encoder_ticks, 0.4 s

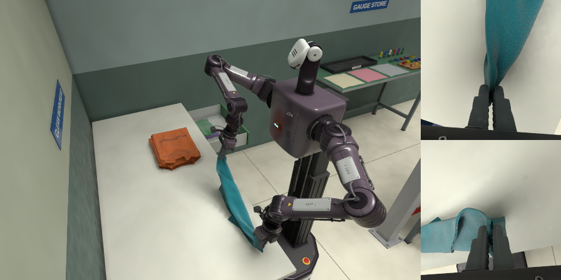R joints 118 40 -115 139 -72 -10 14, 378 -135 1067, 32 0 -95, -13 -99 -4, 5. L joints 83 66 -124 119 -44 -30 -132, 372 266 863, 22 0 -98, -97 -8 -22, 4. Torso joints 826. Base. Camera 796 776 1921, -30 -74 -60, -92 39 -3
3393,2503,736,3630,1230,1938,2207,5,2992,2795,637,3401,1544,1707,544,4,826,0,0,2048

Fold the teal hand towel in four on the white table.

3384,2507,708,3512,1272,1908,2073,4,3021,2782,668,3377,1514,1736,551,3,826,0,0,2048
